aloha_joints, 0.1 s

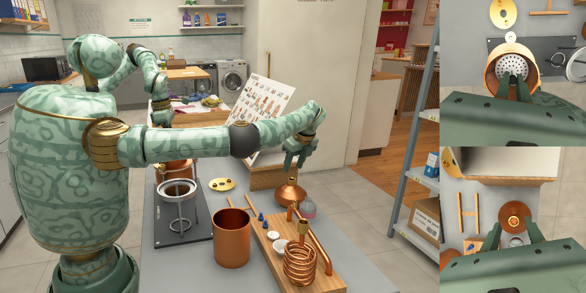R joints 103 34 -87 46 137 -104 -40, 673 -303 147, 3 29 -96, 100 -10 1, 50. L joints 139 13 -100 124 134 -80 93, 348 -7 231, 12 -8 -99, -58 -81 0, 15. Torso joints 222. Base. Camera -23 -925 582, 50 79 -36, 84 -54 -3
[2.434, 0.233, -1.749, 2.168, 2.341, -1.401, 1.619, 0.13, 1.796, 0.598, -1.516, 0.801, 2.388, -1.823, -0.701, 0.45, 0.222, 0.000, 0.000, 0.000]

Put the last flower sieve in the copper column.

[2.406, 0.223, -1.774, 2.186, 2.278, -1.372, 1.639, 0.00, 1.796, 0.599, -1.515, 0.803, 2.388, -1.823, -0.701, 0.45, 0.222, 0.000, 0.000, 0.000]
